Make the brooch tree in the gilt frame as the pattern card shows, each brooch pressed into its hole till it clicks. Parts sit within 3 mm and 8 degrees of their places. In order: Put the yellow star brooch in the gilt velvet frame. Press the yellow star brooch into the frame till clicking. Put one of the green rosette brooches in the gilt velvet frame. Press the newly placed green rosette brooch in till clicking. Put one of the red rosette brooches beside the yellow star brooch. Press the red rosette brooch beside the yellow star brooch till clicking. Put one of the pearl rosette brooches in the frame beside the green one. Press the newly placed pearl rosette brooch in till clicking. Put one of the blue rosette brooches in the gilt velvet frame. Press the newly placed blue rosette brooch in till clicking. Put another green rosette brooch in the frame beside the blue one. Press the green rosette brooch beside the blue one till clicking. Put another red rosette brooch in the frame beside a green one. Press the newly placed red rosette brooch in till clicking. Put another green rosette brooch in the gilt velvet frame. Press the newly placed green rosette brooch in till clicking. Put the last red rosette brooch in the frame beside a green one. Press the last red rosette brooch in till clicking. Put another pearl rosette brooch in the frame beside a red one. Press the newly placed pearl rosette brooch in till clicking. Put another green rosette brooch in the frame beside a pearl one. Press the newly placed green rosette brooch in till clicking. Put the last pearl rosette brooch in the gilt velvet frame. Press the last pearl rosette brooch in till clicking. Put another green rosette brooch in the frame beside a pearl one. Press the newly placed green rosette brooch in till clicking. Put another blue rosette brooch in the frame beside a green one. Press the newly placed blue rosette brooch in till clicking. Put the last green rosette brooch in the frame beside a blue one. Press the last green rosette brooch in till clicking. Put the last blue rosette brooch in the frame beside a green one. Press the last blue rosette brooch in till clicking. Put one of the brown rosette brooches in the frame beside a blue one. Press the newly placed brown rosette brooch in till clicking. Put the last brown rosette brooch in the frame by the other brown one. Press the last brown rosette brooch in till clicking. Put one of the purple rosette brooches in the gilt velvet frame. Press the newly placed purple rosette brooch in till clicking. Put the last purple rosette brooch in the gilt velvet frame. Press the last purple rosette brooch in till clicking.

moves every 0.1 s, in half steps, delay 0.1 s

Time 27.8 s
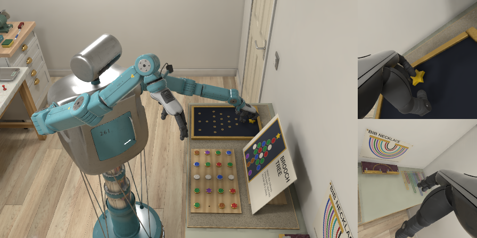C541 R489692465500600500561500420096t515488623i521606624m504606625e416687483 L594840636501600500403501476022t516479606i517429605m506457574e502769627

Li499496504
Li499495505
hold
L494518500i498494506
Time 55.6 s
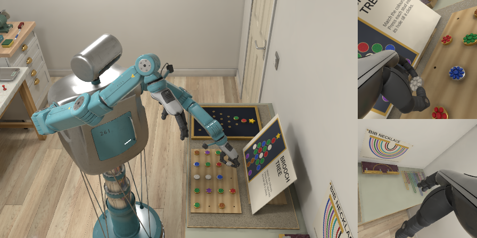C541 R489692466500600500561500420096t515488623i521606624m504606625e416687483 L554834548500600500415500552014t517474606i518434608m506456563e495781620

L503500606500484500500
L508500605502482501500
L511500607502482501500
L516500606500482500500e469468548
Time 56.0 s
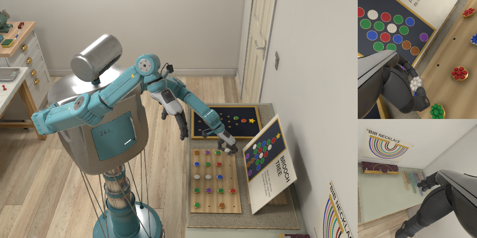C541 R489692466500600500561500420096t515488623i521606624m504606625e416687483 L555834571500600500408500540014t517474606i518434608m506455563e487775635

L520502606500482500500
L525502603502482501500
L530502603502482501500
L532500602500482500500
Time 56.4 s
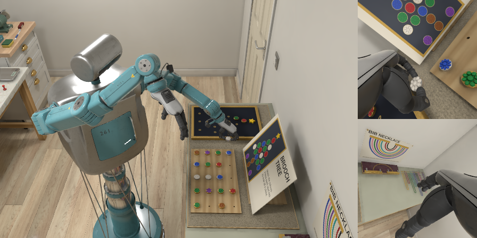C541 R489692466500600500561500420096t515488623i521606624m504606625e416687483 L559834594500600500404500528014t517474606i518434608m506455563e481768644

L537500601500482500500
L542500599503482499500
L545500596503482499500
L547502592500482500500
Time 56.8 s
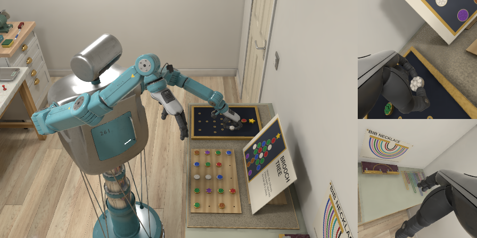C541 R489692466500600500561500420096t515488623i521606624m504606625e416687483 L568834615500600500401500515014t517474606i518434608m506455563e481764648

L543504580500484500500e529480498
L534504562501488498500
L522506538
L509504516
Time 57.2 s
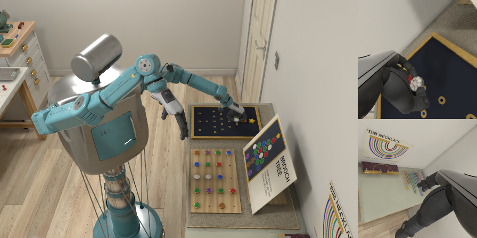C541 R489693466500600500561500420096t515488623i521606624m504606625e416687482 L576835632500600499400500504014t517474606i518434608m506455563e487760647

L503500503502498501500
hold
hold
hold
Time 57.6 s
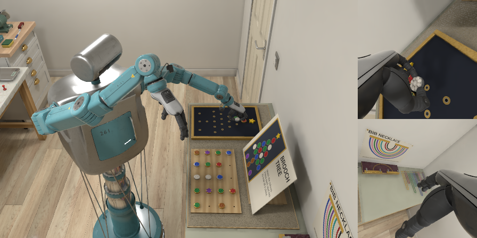C541 R489693466500600500561500420096t515488623i521606624m504606625e416687482 L577835632499600500400499503014t517474606i518434608m506455563e487760647

L499514497
L500526496
L500528496
L500524500
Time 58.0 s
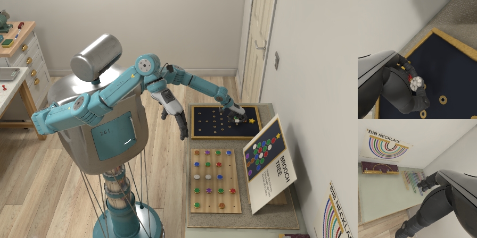C541 R489692466500600500561500420096t515488623i521606624m504606625e416687482 L576839632499600500400499504014t517474606i518434608m506455563e488761646

L500518500
L500512500
hold
L500504500
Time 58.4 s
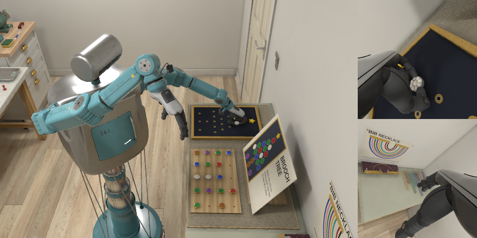C541 R489692466500600500561500420096t515488623i521606624m504606625e416687482 L577842632500600500400500504014t517474606i518433608m506455563e488763644

hold
hold
Lt501497499i501505498
Lt500499500i500502500
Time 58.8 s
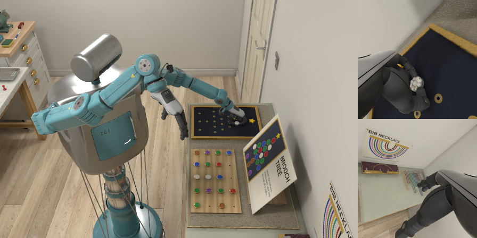C541 R489692466500600500561500420096t515488623i521606624m504606625e416687482 L577843632500600500400500504014t517474606i518433608m506455563e488763644

Lt500501500i500499500
Lt500502500
Lt500503500i500498500
Li500497500
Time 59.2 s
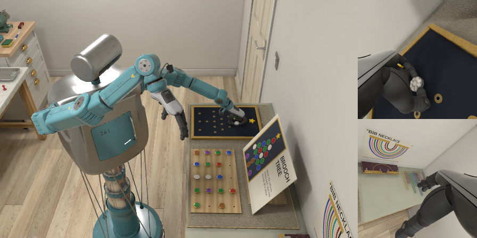C541 R489693466500600500561500420096t515488623i521606624m504606625e416687482 L577843631500600500400500504016t517475607i518432608m506455563e488763644

Lt499505500i499494500m500500502
Lt499503500m500501506
Lm500500506
Lm500500506
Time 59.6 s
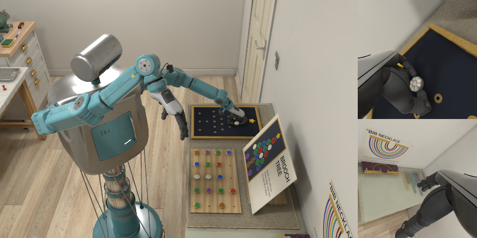C541 R489692466500600500561500420096t515488623i521606624m504606625e416687482 L577843631499600500400499504023t516479607i517427608m506456567e488763644

L500498500m500500506
L500490500i500501500
L497482501
L483480504
